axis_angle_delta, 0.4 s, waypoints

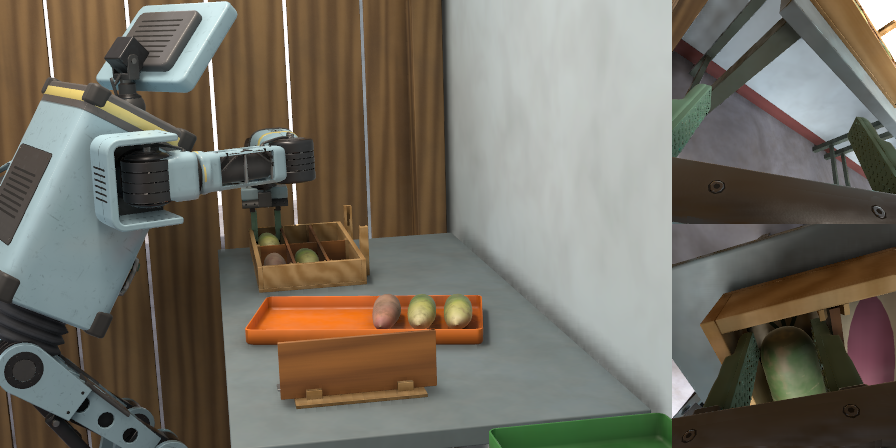R 482 70 42, -1 -3 -100, 91 -42 0, 43. L 199 264 -6, 77 -58 -27, -36 -75 56, 110. Base. Camera -596 -2115 585, 49 84 -21, 86 -51 -5

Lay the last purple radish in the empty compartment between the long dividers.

right position: 0.3 0.5 2.0; rotation: 0.00 0.01 1.00 1.8; gripper: 4.0
base: 0.0 0.0 0.0
